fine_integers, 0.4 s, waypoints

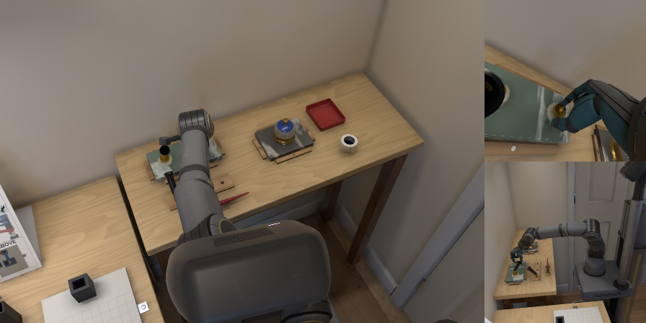R 539 32 39, -1 0 -100, 90 -44 -1, 15, tips 12 20 105, 14 59 105, 5 37 55. Base. Camera -182 220 941, 55 -23 -80, -41 -91 -2
53896,3170,3949,-26602,-16607,143,1542,1195,1997,10472,1367,5933,10536,549,3664,5473,0,0,0

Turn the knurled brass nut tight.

53920,3195,3959,-14740,-27744,98,1613,1233,1903,10474,1352,5948,10535,550,3676,5979,-81,6,1
